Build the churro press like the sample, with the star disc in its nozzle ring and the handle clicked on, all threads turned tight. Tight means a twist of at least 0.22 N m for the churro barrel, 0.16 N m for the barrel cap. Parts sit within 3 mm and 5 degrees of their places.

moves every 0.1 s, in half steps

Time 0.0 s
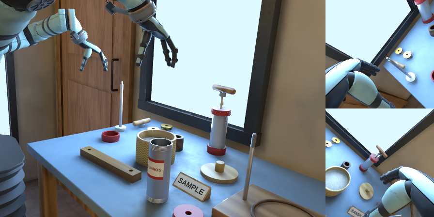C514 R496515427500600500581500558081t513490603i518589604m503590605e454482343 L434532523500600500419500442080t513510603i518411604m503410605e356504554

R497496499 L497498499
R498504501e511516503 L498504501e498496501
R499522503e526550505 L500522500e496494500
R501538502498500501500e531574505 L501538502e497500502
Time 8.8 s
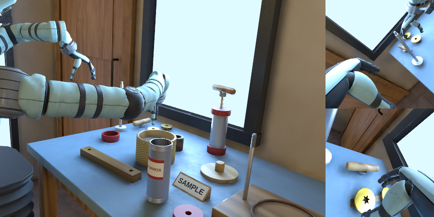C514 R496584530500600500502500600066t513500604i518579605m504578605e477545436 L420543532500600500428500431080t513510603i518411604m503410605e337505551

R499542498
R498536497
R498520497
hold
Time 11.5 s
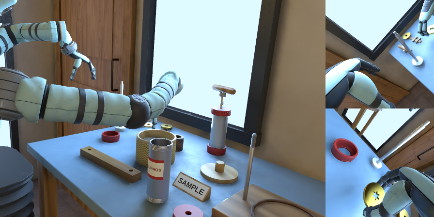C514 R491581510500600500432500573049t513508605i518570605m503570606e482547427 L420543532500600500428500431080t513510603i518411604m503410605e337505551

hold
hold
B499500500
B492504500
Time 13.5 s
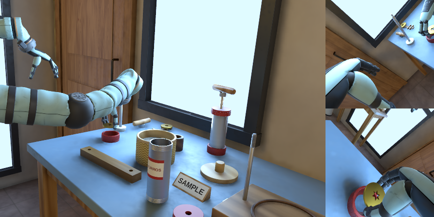C514 R455581501500600500431500572049t513508605i518570605m503570606e446547419 L384543524500600500428500431080t513510603i518411604m503410605e301505543

hold
hold
R498496497
R499500498
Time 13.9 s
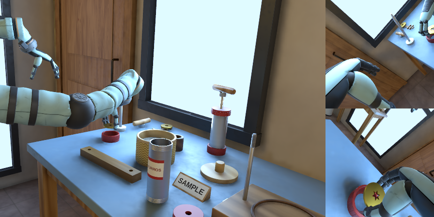C514 R455582501500600500431500572049t513508605i518570605m503570606e446547419 L385543524499600500428500431080t513510603i518411604m503410605e301505543

R499508498
R499512498
R499508498
hold
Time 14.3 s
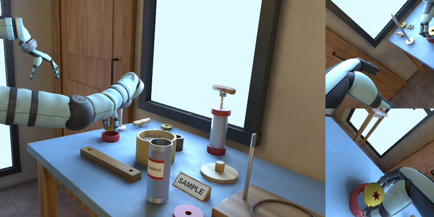C514 R455584501500600500431500572049t513508605i518570605m503570606e446549419 L385543524500600500428500431080t513510603i518411604m503410605e301505543

hold
hold
R496502498502500499500
R496508498
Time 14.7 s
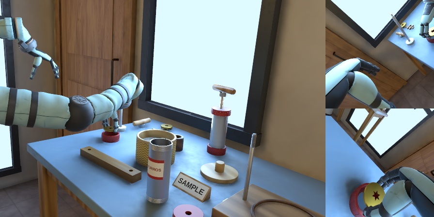C514 R455585501500600500431500573049t513508605i518570605m503570606e446549419 L385543524500600500428500431080t513510603i518411604m503410605e301505543

R498508497502500499500
R498506497
R496504498
hold
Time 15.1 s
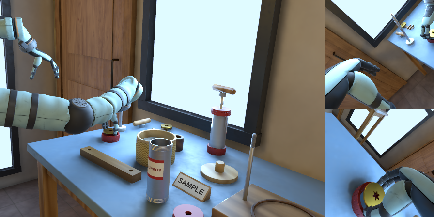C514 R455587501501600501431500573049t513508605i518570605m503570606e446551418 L385543524500600500428500431080t513510603i518411604m503410605e301505543

R499496498
hold
hold
Rt499506500i499497500 L519510493494496494500t500498501i500502501m500502500
Rt500502500i500499500m500499500 L541526487487490487500t500493502i500505501m500503500
